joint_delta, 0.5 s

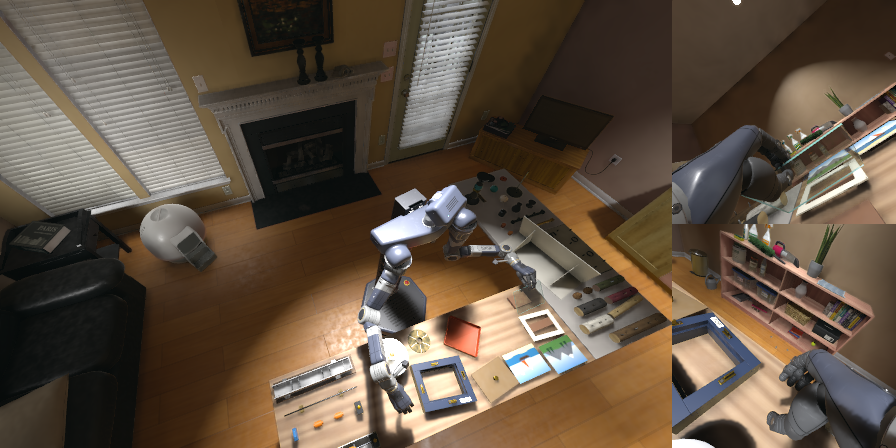R joints 62 55 -33 67 58 -86 -19, 534 -473 158, 0 26 -97, 100 2 0, 46, tips 15 17 125, 21 77 126, 3 78 126, -13 78 122, -28 80 109. L joints 81 15 -25 80 99 -68 -88, 478 452 128, 82 -17 -54, -53 11 -84, 0, tips 15 -42 122, 23 -55 125, 6 -54 125, -10 -43 56, -22 -42 51. Torso joints 561. Base. Camera 518 -757 1587, -54 28 -79, 50 86 -3

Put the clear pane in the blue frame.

Rt500500500i500500500m500500500r500500500l500500500 L466498426600382598635500t501489496i498510496m500509495r500500500l501500501 B500500500
